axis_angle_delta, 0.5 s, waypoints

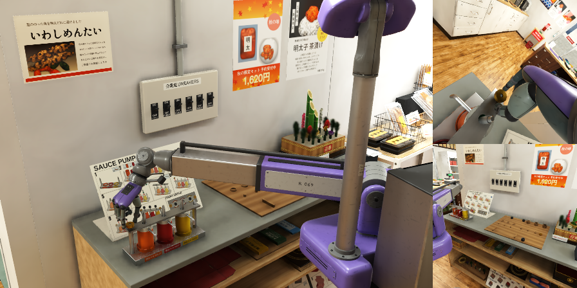R 437 692 146, -1 0 -100, -46 89 0, 16, tips 15 23 122, 15 72 123, 6 36 87, -9 31 78, -18 32 70. Base. Camera -859 898 925, 86 -35 -36, -38 -92 0

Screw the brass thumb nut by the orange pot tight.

position: -0.2 0.0 -0.1; rotation: -0.11 -0.09 -0.99 1.8; gripper: 0.9; thumb: 0.0 0.3 0.0; index: 0.0 -0.5 0.0; middle: 0.0 0.0 0.0; ring: 0.0 -0.1 -0.1; little: 0.0 0.0 0.0
base: 0.0 0.0 0.0
